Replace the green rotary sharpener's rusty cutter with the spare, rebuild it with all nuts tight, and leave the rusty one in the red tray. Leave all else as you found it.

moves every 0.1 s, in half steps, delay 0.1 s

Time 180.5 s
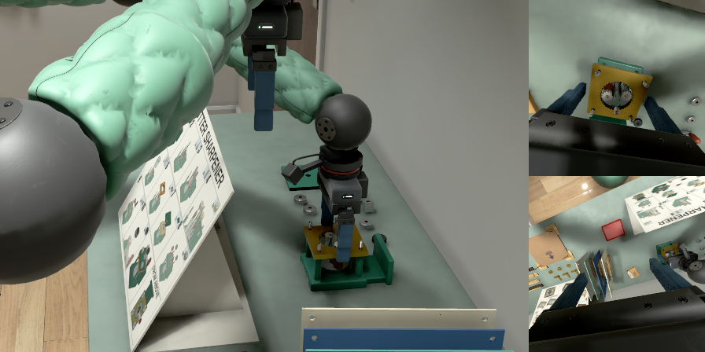C528 R501604489500600500492500600110e458567371 L533696562500600500483500599104e439603640

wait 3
L498496499500500500490
hold
hold
L496482499
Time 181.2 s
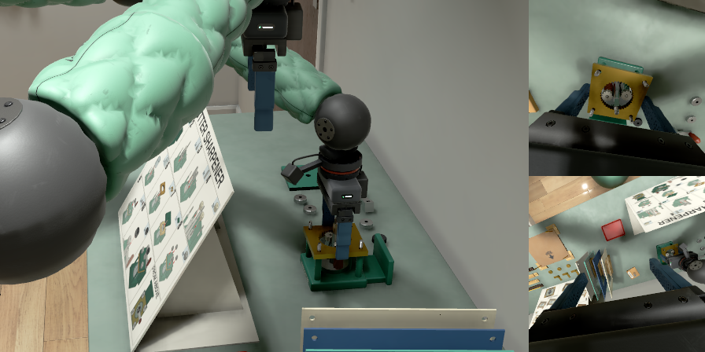C528 R501604489500600500492500600110e458567371 L533696562500600500484500599089e439603640

L496468499
L498456499
L498448499
L498436499
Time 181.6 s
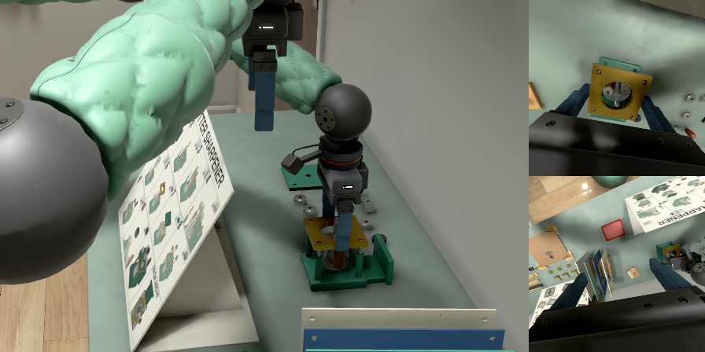C528 R501604489500600500492500600110e458567371 L533690562500600500484500599089e438601641

L498428501e511474491
L494436513
L492448527
L489468543
